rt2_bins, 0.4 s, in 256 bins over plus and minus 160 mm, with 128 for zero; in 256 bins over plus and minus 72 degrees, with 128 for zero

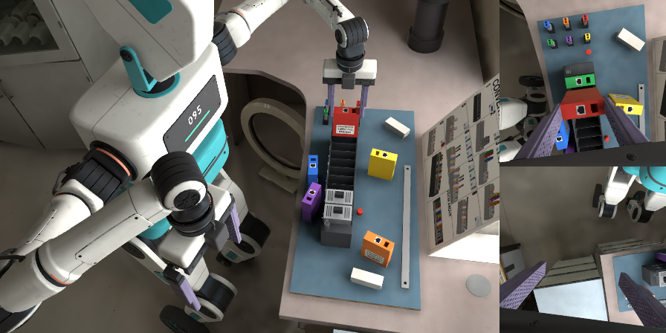R 360 -275 412, 0 0 -100, 0 100 0, 128. L 366 353 207, 1 -1 -100, 95 31 0, 69. Base. Camera 658 -513 1138, -38 50 -78, 87 48 -11

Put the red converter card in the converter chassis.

0 128 128 128 128 128 128 0 127 128 101 128 128 128 143 128 128 128
